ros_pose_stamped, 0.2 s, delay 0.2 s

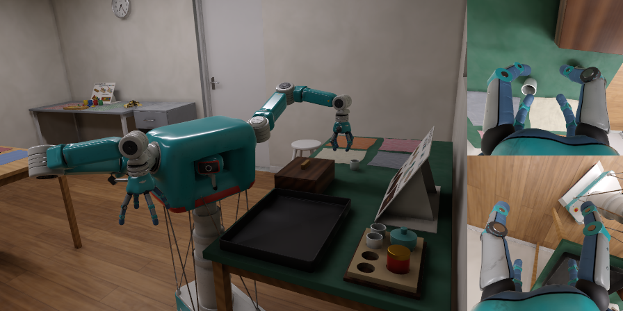R 304 -374 179, 0 0 -100, 0 100 0, 126, tips 0 -73 123, 72 0 123, 0 72 123, -72 0 123. L 228 636 137, 2 -1 -100, -27 -96 1, 62, tips 0 38 123, 37 0 123, 0 -37 123, -37 0 123. Base. Camera 1259 -696 635, -79 54 -29, 58 81 -8
right_pose: {position: {x: 0.3040, y: -0.3739, z: 0.1791}, orientation: {x: 0.000, y: 1.000, z: 0.000, w: 0.000}}
right_gripper: {position: 0.1261}
right_thumb: {thumb_x: 0.0000, thumb_y: -0.0726, thumb_z: 0.1232}
right_index: {index_x: 0.0724, index_y: 0.0000, index_z: 0.1233}
right_middle: {middle_x: 0.0000, middle_y: 0.0724, middle_z: 0.1233}
right_ring: {ring_x: -0.0724, ring_y: 0.0000, ring_z: 0.1233}
left_pose: {position: {x: 0.2280, y: 0.6364, z: 0.1372}, orientation: {x: 0.991, y: -0.136, z: 0.008, w: 0.005}}
left_gripper: {position: 0.0617}
left_thumb: {thumb_x: 0.0000, thumb_y: 0.0379, thumb_z: 0.1228}
left_index: {index_x: 0.0372, index_y: 0.0000, index_z: 0.1232}
left_middle: {middle_x: 0.0000, middle_y: -0.0372, middle_z: 0.1229}
left_ring: {ring_x: -0.0370, ring_y: 0.0000, ring_z: 0.1227}
base: {forward: 0.0000, left: 0.0000, turn_left: 0.000}

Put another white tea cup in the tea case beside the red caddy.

right_pose: {position: {x: 0.3052, y: -0.3738, z: 0.1787}, orientation: {x: 0.000, y: 1.000, z: 0.000, w: -0.001}}
right_thumb: {thumb_x: 0.0000, thumb_y: -0.0725, thumb_z: 0.1232}
right_index: {index_x: 0.0723, index_y: 0.0000, index_z: 0.1233}
right_ring: {ring_x: -0.0723, ring_y: 0.0000, ring_z: 0.1233}
left_pose: {position: {x: 0.2311, y: 0.6821, z: 0.1174}, orientation: {x: 0.991, y: -0.136, z: 0.008, w: 0.005}}
left_gripper: {position: 0.0761}
left_thumb: {thumb_x: 0.0000, thumb_y: 0.0451, thumb_z: 0.1228}
left_index: {index_x: 0.0446, index_y: 0.0000, index_z: 0.1232}
left_middle: {middle_x: 0.0000, middle_y: -0.0446, middle_z: 0.1230}
left_ring: {ring_x: -0.0444, ring_y: 0.0000, ring_z: 0.1227}
base: {forward: -0.0012, left: 0.0000, turn_left: -0.001}
